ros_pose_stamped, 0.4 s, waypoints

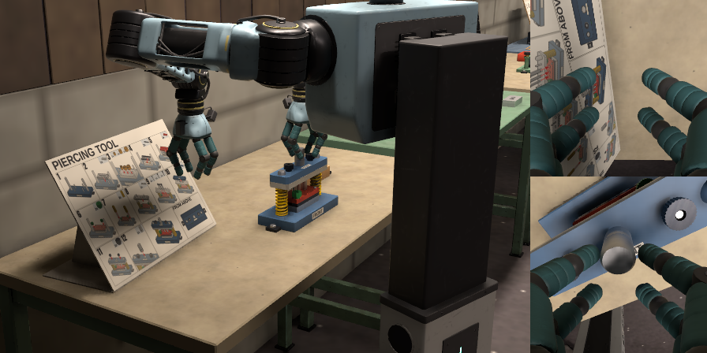R 472 -171 178, 0 0 -100, -14 -99 0, 28, tips 18 -22 131, 19 23 131, -19 22 131, -19 -22 131. L 486 153 189, 0 0 -100, -94 -34 0, 34, tips 18 25 131, 19 -25 131, -19 -25 131, -19 25 131. Base. Camera -849 992 665, 75 -59 -30, -62 -78 -1
right_pose: {position: {x: 0.4716, y: -0.1708, z: 0.1781}, orientation: {x: -0.998, y: 0.070, z: -0.002, w: 0.000}}
right_gripper: {position: 0.0284}
right_thumb: {thumb_x: 0.0183, thumb_y: -0.0219, thumb_z: 0.1312}
right_index: {index_x: 0.0186, index_y: 0.0226, index_z: 0.1314}
right_middle: {middle_x: -0.0186, middle_y: 0.0225, middle_z: 0.1309}
right_ring: {ring_x: -0.0186, ring_y: -0.0221, ring_z: 0.1309}
left_pose: {position: {x: 0.4864, y: 0.1534, z: 0.1893}, orientation: {x: 0.818, y: -0.576, z: -0.002, w: 0.000}}
left_gripper: {position: 0.0343}
left_thumb: {thumb_x: 0.0184, thumb_y: 0.0254, thumb_z: 0.1313}
left_index: {index_x: 0.0186, index_y: -0.0251, index_z: 0.1315}
left_middle: {middle_x: -0.0186, middle_y: -0.0247, middle_z: 0.1313}
left_ring: {ring_x: -0.0186, ring_y: 0.0248, ring_z: 0.1308}
base: {forward: 0.0000, left: 0.0000, turn_left: 0.000}

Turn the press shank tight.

right_pose: {position: {x: 0.4783, y: -0.1874, z: 0.1781}, orientation: {x: -0.896, y: -0.445, z: -0.002, w: 0.002}}
right_gripper: {position: 0.0287}
right_thumb: {thumb_x: 0.0183, thumb_y: -0.0217, thumb_z: 0.1311}
right_index: {index_x: 0.0186, index_y: 0.0226, index_z: 0.1313}
right_middle: {middle_x: -0.0186, middle_y: 0.0211, middle_z: 0.1310}
right_ring: {ring_x: -0.0186, ring_y: -0.0210, ring_z: 0.1311}
left_pose: {position: {x: 0.4865, y: 0.1537, z: 0.1893}, orientation: {x: 0.818, y: -0.576, z: -0.003, w: 0.000}}
left_gripper: {position: 0.0342}
left_thumb: {thumb_x: 0.0184, thumb_y: 0.0255, thumb_z: 0.1313}
left_index: {index_x: 0.0186, index_y: -0.0245, index_z: 0.1310}
left_middle: {middle_x: -0.0186, middle_y: -0.0241, middle_z: 0.1307}
left_ring: {ring_x: -0.0186, ring_y: 0.0242, ring_z: 0.1310}
base: {forward: 0.0001, left: 0.0002, turn_left: -0.001}
